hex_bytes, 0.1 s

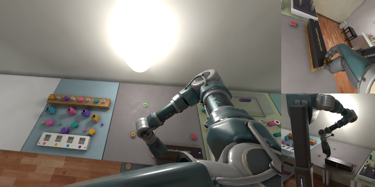R 98 726 79, 0 100 0, 71 0 -70, 20, tips 15 30 124, 23 66 125, 7 65 125, -10 43 56, -22 41 51. Base. Camera 822, 0 85 52, 100 0 0

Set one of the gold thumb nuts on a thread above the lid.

7FF800811800800800F0D800800800800800800800800800800800800800800800800800800
